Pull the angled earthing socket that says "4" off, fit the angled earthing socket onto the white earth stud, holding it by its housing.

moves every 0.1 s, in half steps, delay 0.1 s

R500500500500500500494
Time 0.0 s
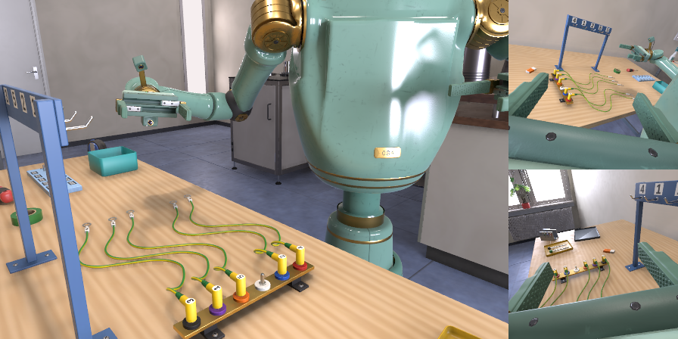C516 R457524435536507407408488463110e492533532 L593514409401507487486492599110e701522465

R506506488505500504500
R516518468513498508489
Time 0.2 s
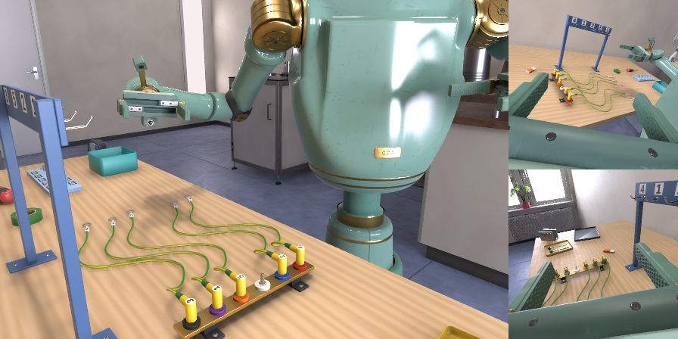C516 R457524434536509407408487463104e491532532 L593515409401507487486492599110e701522465

R531530448523496511500
R542538435529496513489
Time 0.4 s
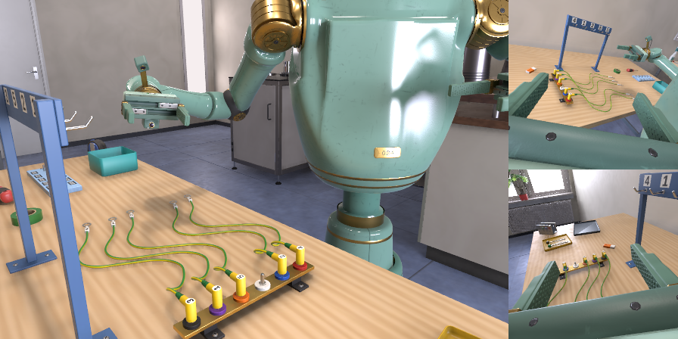C516 R461528428537518409409487460093e488532531 L593515409401507487486492599110e701522465

R552540432532496516500
R558538433533494518489
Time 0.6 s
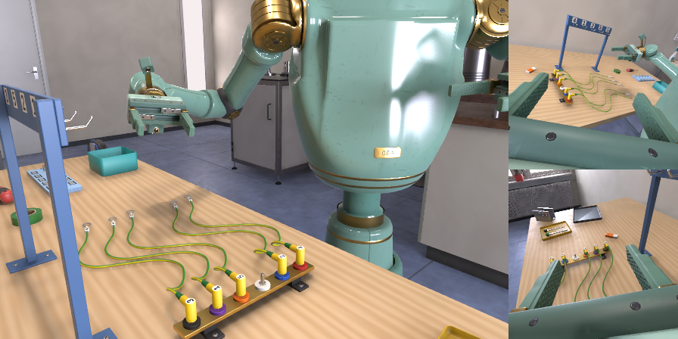C516 R466532420537531412411487457082e482530530 L593515409401507487486492599110e701522465

R563536437535494517500e428478466
R566534442533496515489
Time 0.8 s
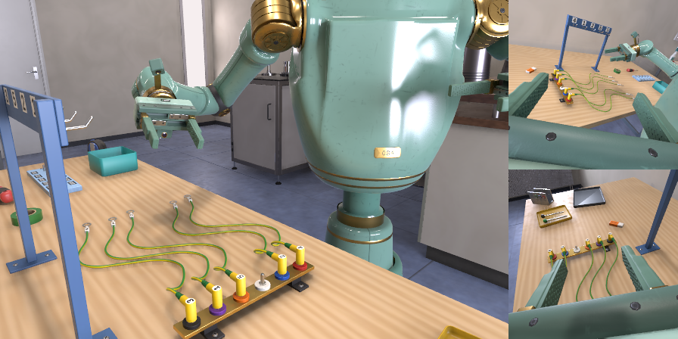C516 R473536413537544418413487453071e474527526 L593515409401507487486492599110e701522465

R570530446533494515500
R576528452535492517489
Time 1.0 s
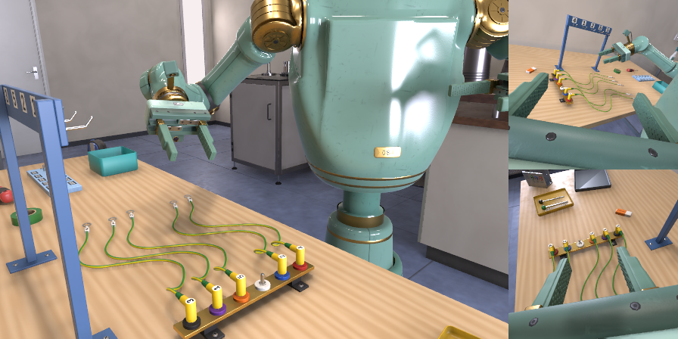C516 R481540407536556425415488450060e465525519 L593515409401507487486492599110e701522465

R580528457533494518500
R582526463532494516490
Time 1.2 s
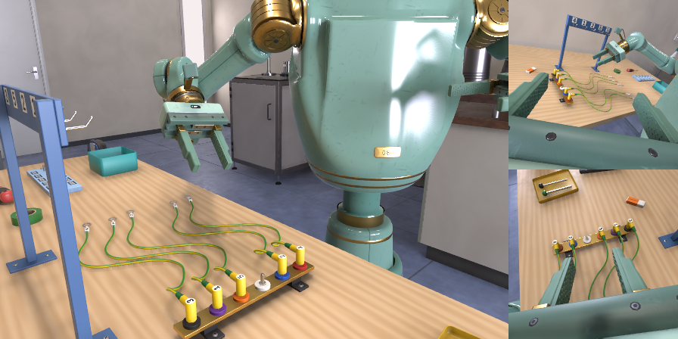C516 R490543402534567434417489446049e455521507 L593515409401507487486492599110e701522465

R576522472531494515500
R563520481527494513500
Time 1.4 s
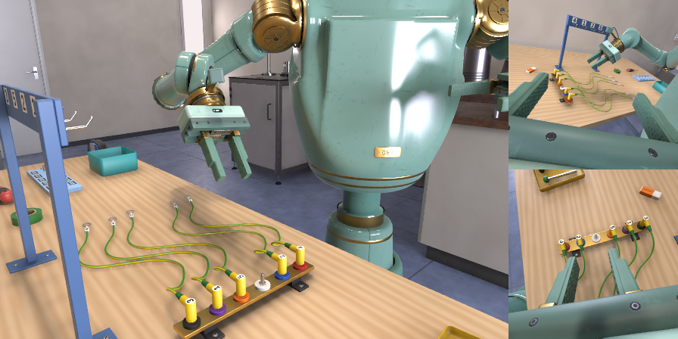C516 R499546398532576443419491443039e448516493 L593515409401507487486492599110e701522465

R555520487523496511500
R552522489521496509491e490484398
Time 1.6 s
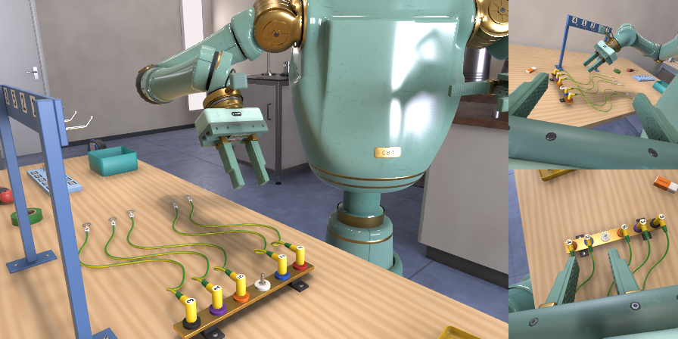C516 R505548396529582450420492441039e444511480 L593515409401507487486492599110e701522465

R550528491521496509500e514520408
R550532491521494509500e531542413
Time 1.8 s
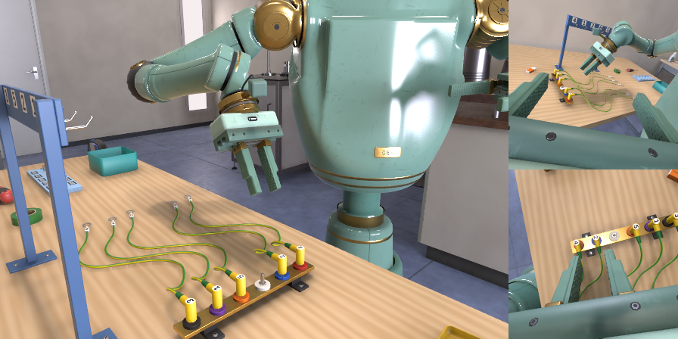C516 R510551395526586457421494439030e445513470 L593515409401507487486492599110e701522465

R548536492523494511500
R545548494524494509500
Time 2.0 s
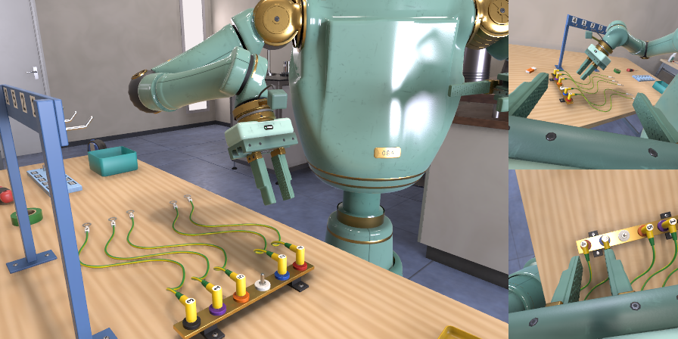C516 R515556394524591465422496437030e449519461 L593515409401507487486492599110e701522465

R535552497520494507500
R520544497512496506500
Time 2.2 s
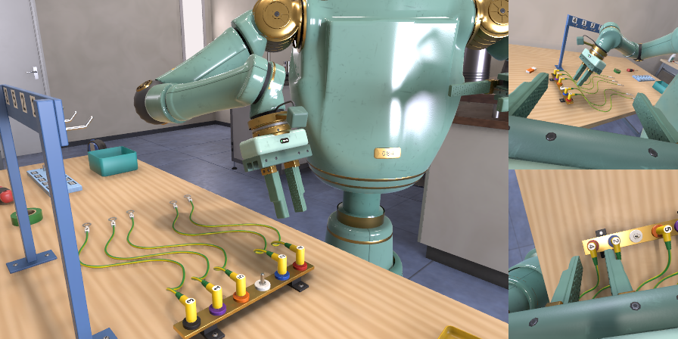C516 R520562393522594474424499435030e454523455 L594515409401507487486492599110e701522465

R509530499
hold
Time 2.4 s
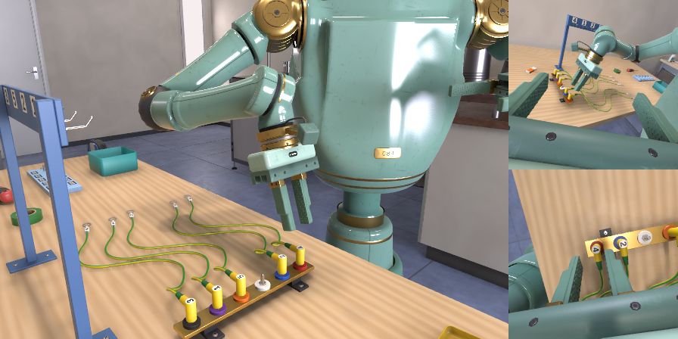C516 R521565393520595476424499435030e456524454 L594515409401507487486492599110e701522465

hold
hold
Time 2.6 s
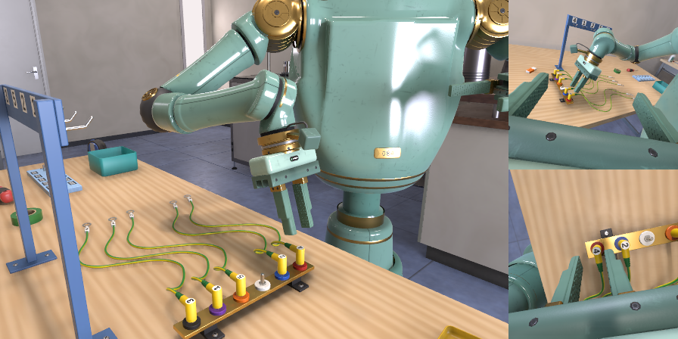C516 R521566393520595475424499435030e456524454 L594515409401507487486492599110e701522465

hold
R496518498502500499500
R496534495
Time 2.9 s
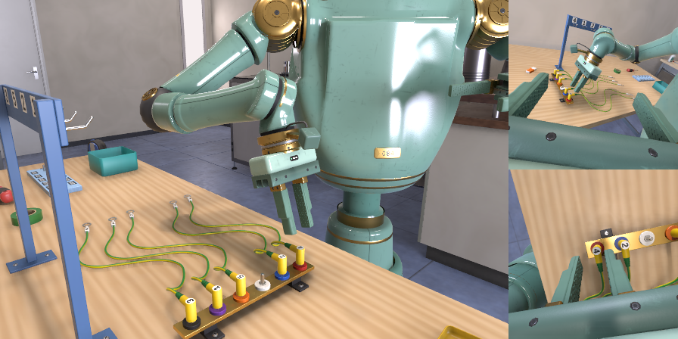C516 R521566393520595475424500435030e456525454 L594515409401507487486492599110e701522465

R501540494
R505538494500502500496e504504499
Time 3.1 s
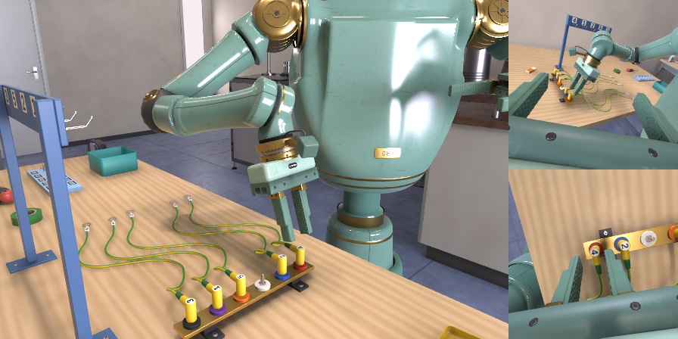C516 R520570392521595476424500435030e457527455 L593515409401507487486492599110e701522465

R505530494
R504520495498500501496
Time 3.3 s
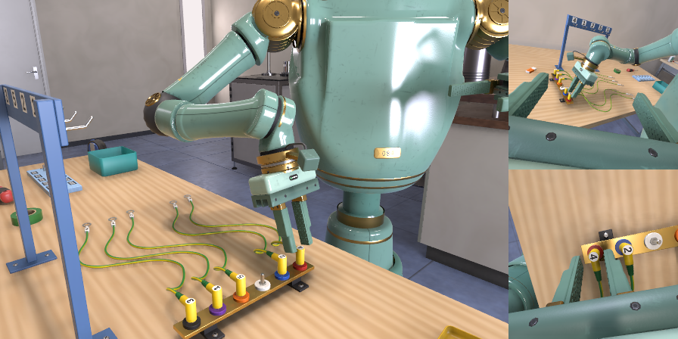C516 R521575391520595476424500435026e457527454 L593515409401507487486492599110e701522465

R503514498
R502508499
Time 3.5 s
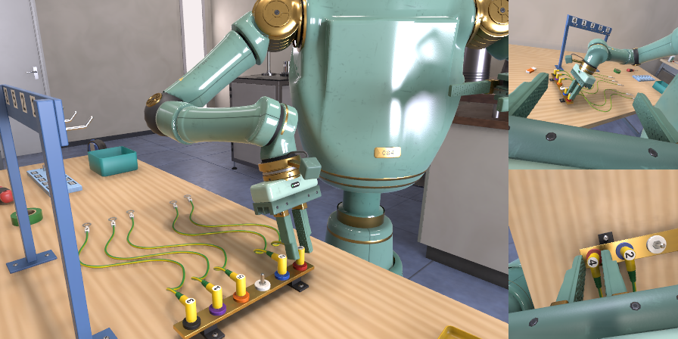C516 R521577391520595476424500435022e458527454 L593515409401507487486492599110e701522465

hold
R500500500
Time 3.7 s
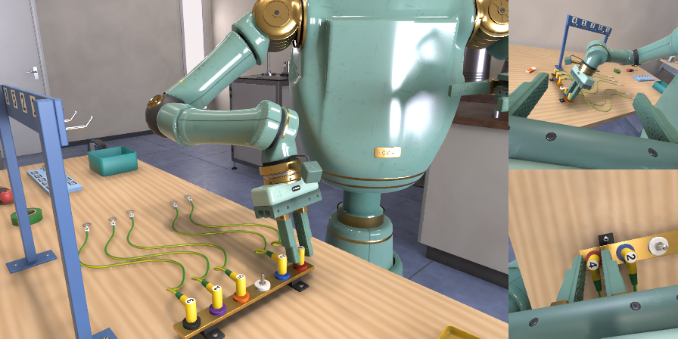C516 R521578391520595476424500435022e458528454 L593515409401507487486492599110e701522465

R500498500500500500478
hold
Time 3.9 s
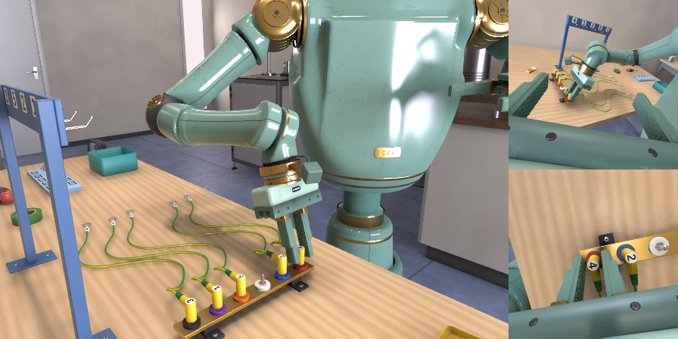C516 R521578391520595476424500435013e458528454 L593515409401507487486492599110e701522465

hold
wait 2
R501488502
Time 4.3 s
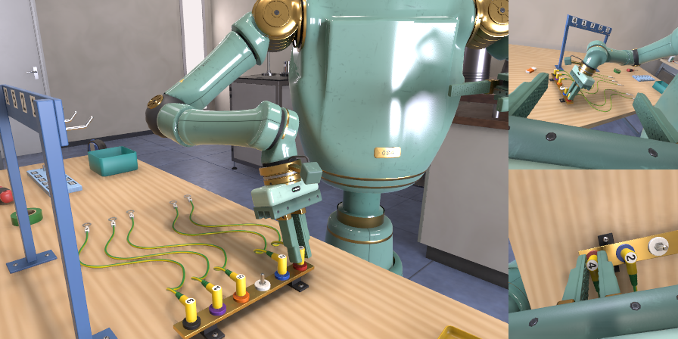C516 R521578391520595476424500435013e458528454 L593515409401507487486492599110e701522465

R501476502
R500460500
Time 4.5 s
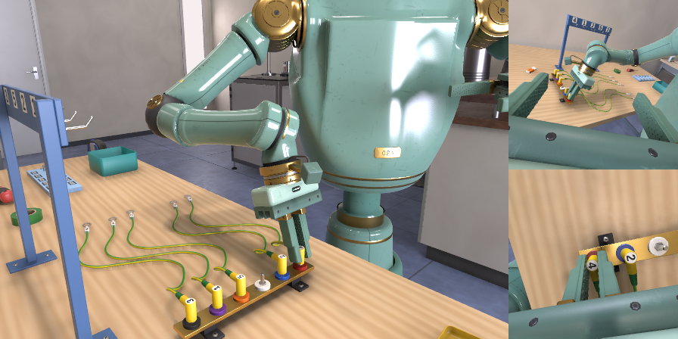C516 R521577391520595476424500435013e458527454 L593515409401507487486492599110e701522465

R500450500
R494458495
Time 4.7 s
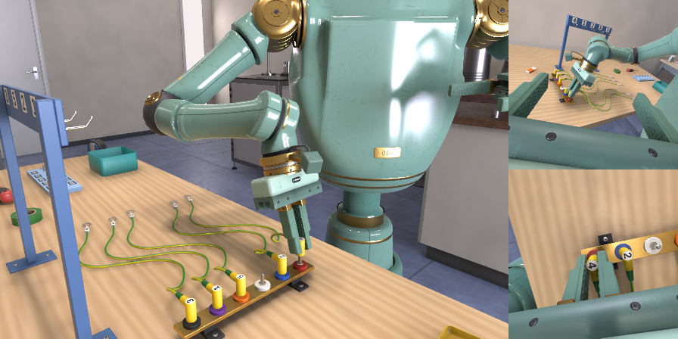C516 R522571391520595476424500435013e457525452 L594514410401507487486492599110e701522465

R483466487
R467476472
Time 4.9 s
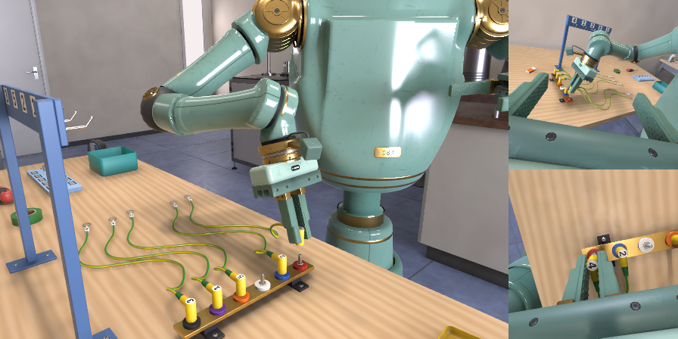C516 R520567389520595476424500435013e456523452 L594515409401507487486492599110e701522465

R452484458
R445496456
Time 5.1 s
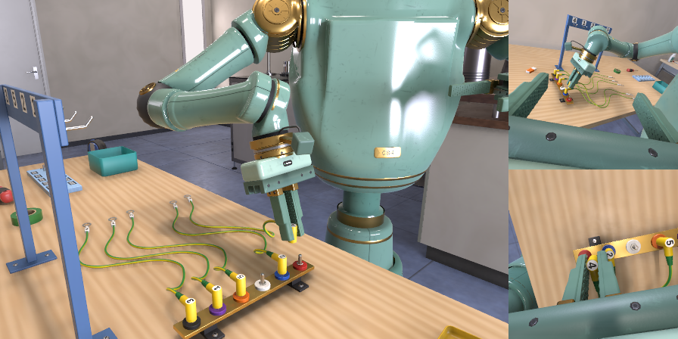C516 R515565385520595476424500435013e455521451 L593515409401507487486492599110e701522465

R448508456
R461520467
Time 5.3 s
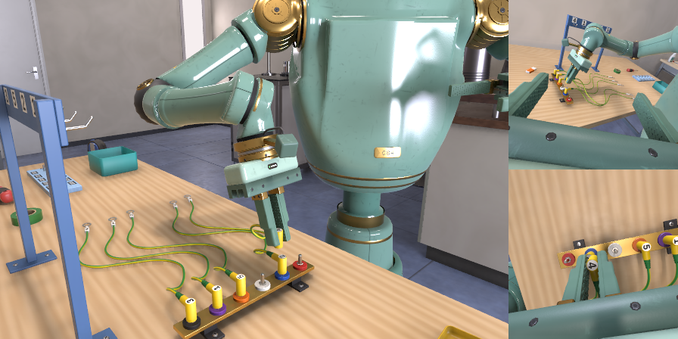C516 R509566380521595476424500435013e454519451 L593515409401507487486492599110e701522465

R477528482
R490528493
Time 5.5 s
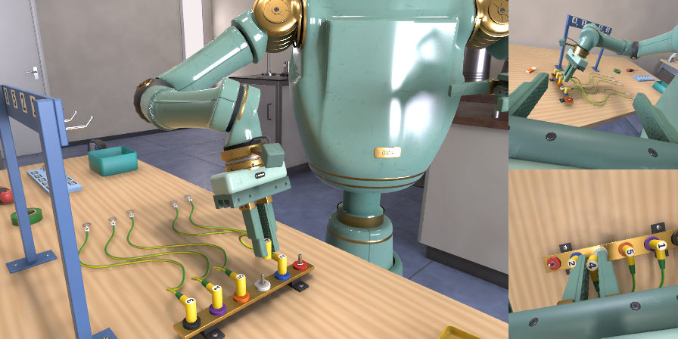C516 R506569378521595476424500435013e454520451 L593515409401507487486492599110e701522465

R496522498
R498512501
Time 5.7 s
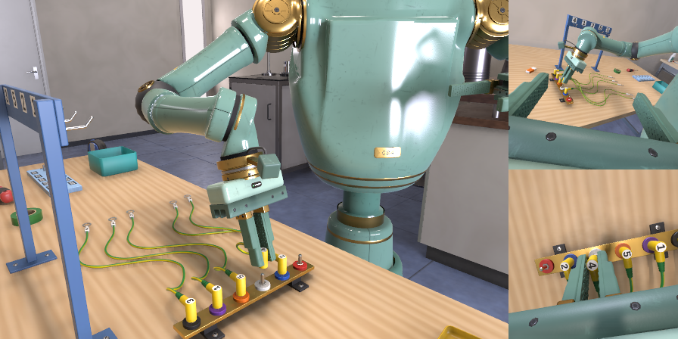C516 R505572377520595476424500435013e455521451 L593515409401507487486492599110e701522465

hold
hold
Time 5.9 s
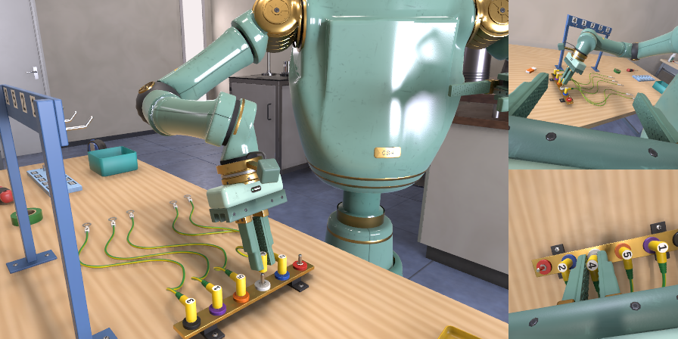C516 R505572377520595476424500435013e455521451 L593515409401507487486492599110e701522465

hold
R500502500
R500506500
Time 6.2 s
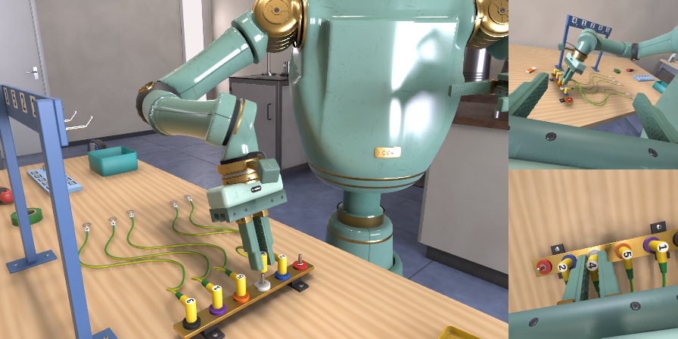C516 R505572377520595476424500435013e455521451 L593515409401507487486492599110e701522465

R500512500
R500514500
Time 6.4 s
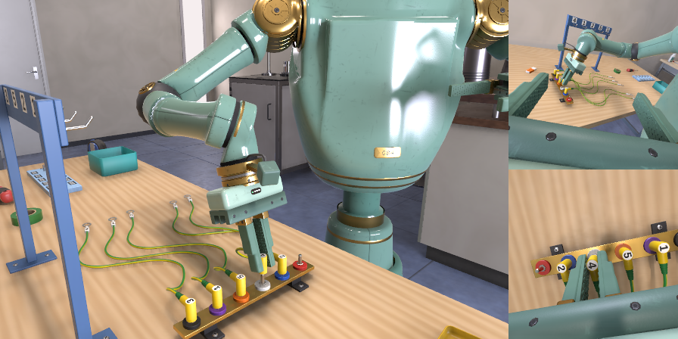C516 R505574377520595476424500435013e455522451 L593515409401507487486492599110e701522465

R500518500
R500522500
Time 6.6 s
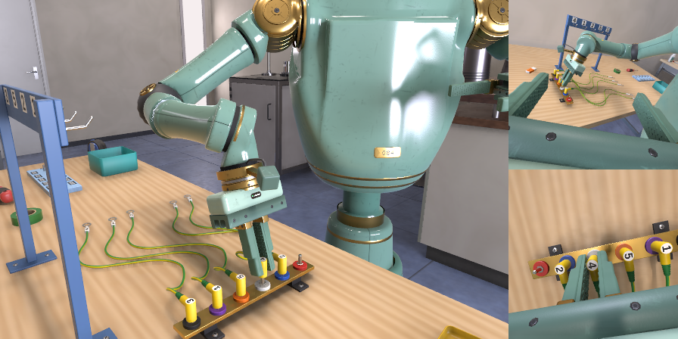C516 R505575377520595476424500435013e455522452 L594515410401507487486492599110e701522465

R500526500
R500526500
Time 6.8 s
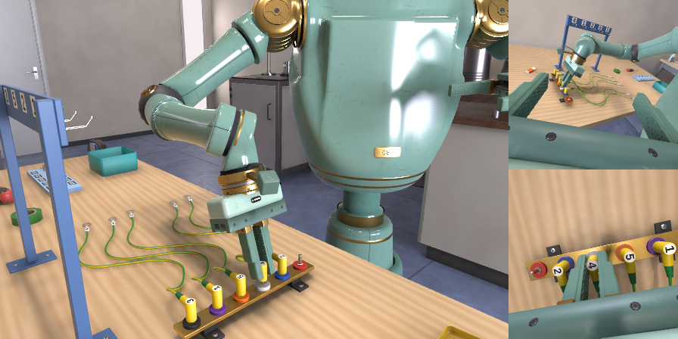C516 R505576377520595475424499435013e456523452 L594514410401507487486492599110e701522465

R500528500
R500524500
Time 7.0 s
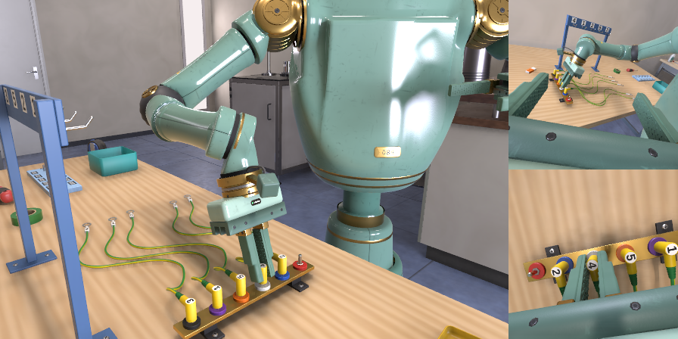C516 R505578377520595475424499435013e456523452 L594515410401507487486492599110e701522465

R500516500
R500510500
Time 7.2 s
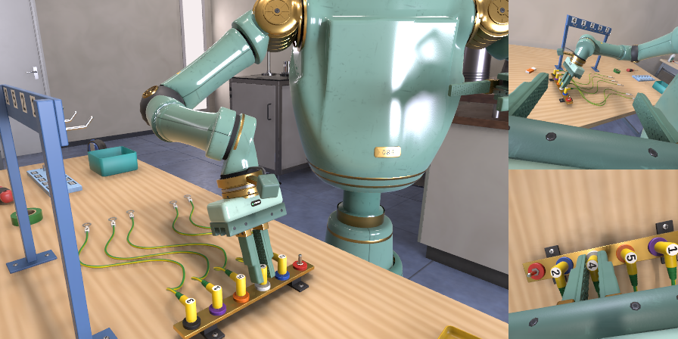C516 R505578377520595475424499435013e456523452 L594515410401507487486492599110e701522465

R500504500
R500498500
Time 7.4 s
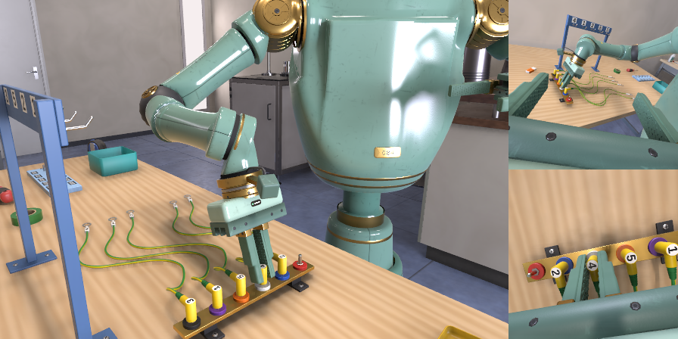C516 R505578377520595475424500435013e456523452 L594515409401507487486492599110e701522465

hold
hold
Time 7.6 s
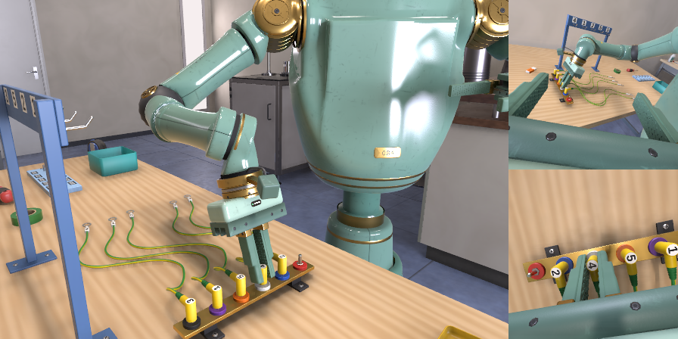C516 R505578377520595476424500435013e456523452 L593515409401507487486492599110e701522465

R500498500500500500517
hold
hold
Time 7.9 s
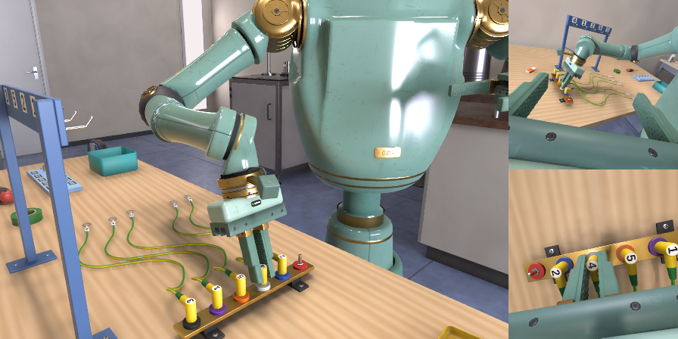C516 R505578377520595476424500435029e456523452 L593515409401507487486492599110e701522465

hold
R500496503
